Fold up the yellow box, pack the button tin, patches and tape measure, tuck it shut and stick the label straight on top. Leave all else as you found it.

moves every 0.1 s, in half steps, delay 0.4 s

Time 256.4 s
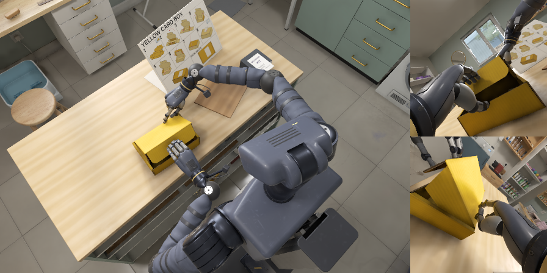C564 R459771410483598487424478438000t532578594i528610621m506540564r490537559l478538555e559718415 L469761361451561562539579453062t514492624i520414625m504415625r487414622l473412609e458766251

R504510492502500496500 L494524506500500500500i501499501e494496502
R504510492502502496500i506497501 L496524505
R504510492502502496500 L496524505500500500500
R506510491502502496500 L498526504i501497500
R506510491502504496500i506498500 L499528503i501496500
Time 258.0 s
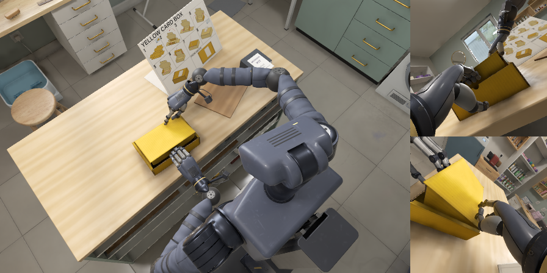C564 R461772408484598489417481448000t532578594i530611621m506540564r490537559l478538555e564717417 L469775360450559563537581454063t514492624i522415626m504414626r487414622l473412609e460766248

L502450496491500494500i500501500e491498508
Ri500493503 L499440503489500491500i500502501e490500521
Ri500493502 L492440510489500491500e492502532
L487448516489500491500
R502510499i499492502 L479472526490500492500i500501500
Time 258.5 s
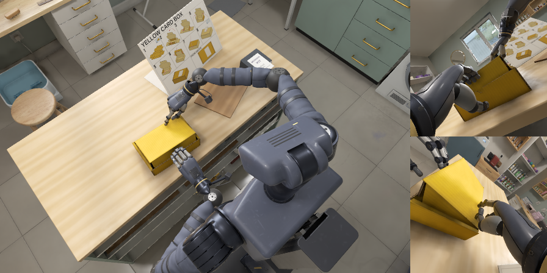C564 R461772407484598489417480447000t532578594i531611621m506540564r490537559l478538555e564717417 L472768356452563561539577451064t514492624i521412625m504414626r487414622l473412609e460765247

L471498536491500494500
L473516535492500496500
L480522525494500494500
Ri499492503 L491526511
L500528500499500498500
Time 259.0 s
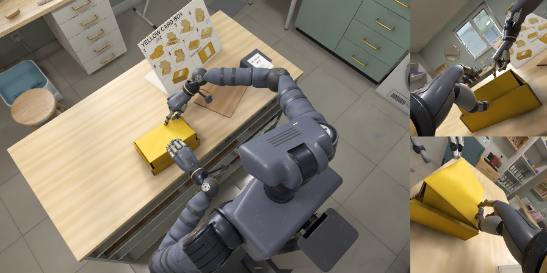C564 R461772407484598489418480447000t532578594i530610621m506540564r490537559l478538555e564717417 L467758362458573554545569443063t514492624i521414626m504414626r487414622l473412609e457766257

R501502502505500497500 L504528495497500499500e499498491
R499494503504502495500i499492503 L504524495
R499488506502504496500 L504524495499500498500
R498480504503504498500 L504526495498500497500m500501499
R498476501502504499500i500504499 L504524495496500498500
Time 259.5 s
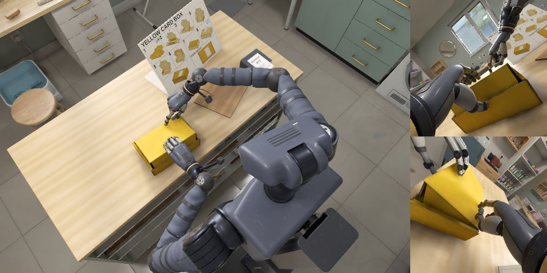C564 R461772407484598490418481447000t532578594i529609621m506540564r490537559l478538555e564717417 L465765364460576551547565441063t514492624i521414626m504414626r487414622l473412609e457765257

R498476501i500507498e503480505 L502524496496500498500m500502500
R498478504i500506498 L502524496
R497476502 L502524496498500497500i500502500
R497476502i500501499 L502524499496500498500
R498478501 L502522499496500498500
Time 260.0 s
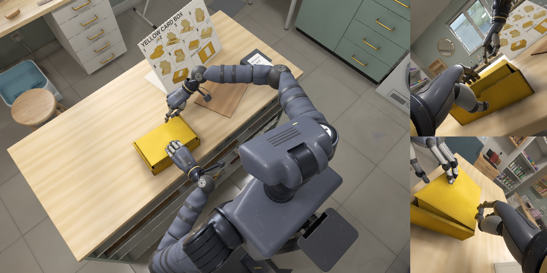C564 R461767408485599491415483449000t532578594i529607623m506540564r490537559l478538555e564713418 L466771363461577550548563440064t514492624i521414625m504413625r487414622l473412609e458766254

L502514499
R498496501 Li501502500m500503500
Lm500505500
hold
hold
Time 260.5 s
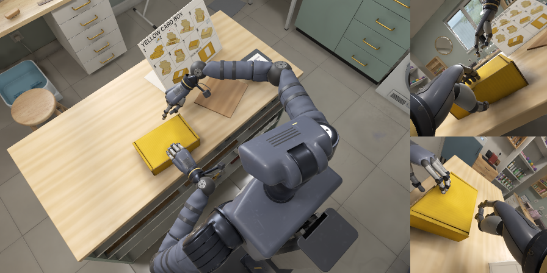C564 R460761408485599491416483449000t532578594i529610621m506540564r490537559l478538555e564710418 L467776363462579549549562438064t514492624i521414625m504412625r487414622l473412609e459766253

R513476491 L503474493i500503500m499506500e492496506
R527452482 L502442489496504498500e481490508
R543448481 L482428495493518500500i499500500m500501500e448468501
R557456481 L460436500487534499500m501498500e411436489
R562462485 L438450508483546499500i500498500m501497500e385402475
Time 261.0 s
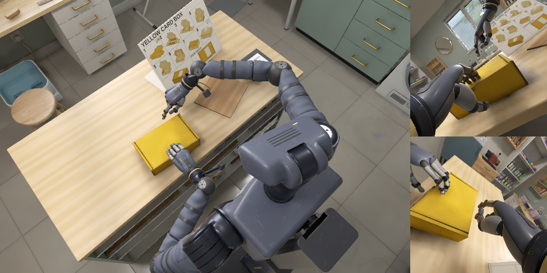C564 R461759408486599491415483449000t532578594i529610621m506540564r490537559l478538555e565709419 L467775362462579548549561438062t514492624i522415625m504416625r487414622l473412609e458766253

R558466486 L425462514480552499500i500499500
R535480491 L423466515480552499500
R512492497 L430468513482548498500
L438472512483542497500
L444476510488536496500
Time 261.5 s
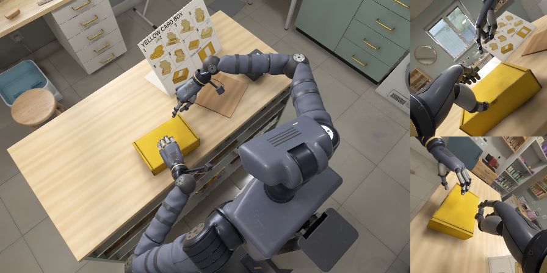C564 R476747403485599492415483449000t532578594i529610621m506540564r490537559l478538555e581702421 L456760363478586547525551418062t515492624i521415625m504415625r487414622l473412609e435746250

L450478511489532498500e467414505
L452480510489530498500e474426512
L450480511487530499500e484454523
L453482512487532499500e492486527
L456480510489532498500e496504534
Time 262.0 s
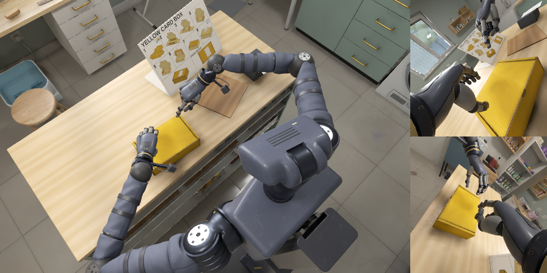C564 R477746402485599491415483449000t532578594i529610621m506540564r490537559l478538555e582702421 L440753366496592538492538408063t515492624i521415625m504415625r487414622l473412609e420718247

L447478511487538499500
L434474517483548499500
L448474515487540499500
L479488509494520499500
L497498499
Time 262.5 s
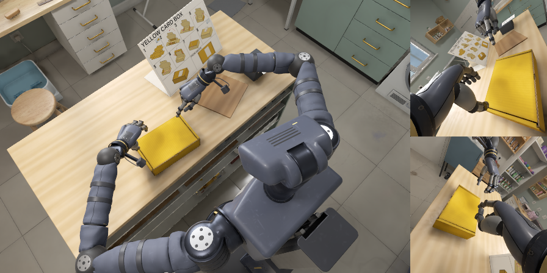C564 R477746402485599491415483449000t532578594i529610621m506540564r490537559l478538555e582701421 L427748368507596526464527411063t515492624i521415625m504415625r487414622l473412609e418713257

hold
hold
hold
R499502503 L499502503
R499502503 L499502503
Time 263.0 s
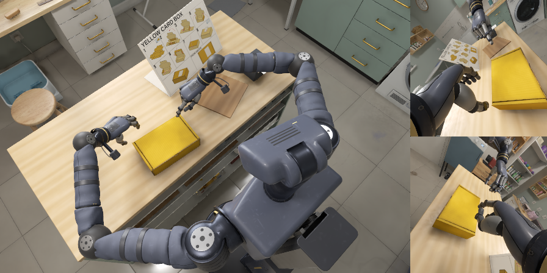C564 R477746402485599491415483449000t532578594i529610621m506540564r490537559l478538555e582701421 L420744370512597519447522418063t515492624i521415625m504415625r487414622l473412609e417712267

hold
hold
B498500500
B489500500
B474500500
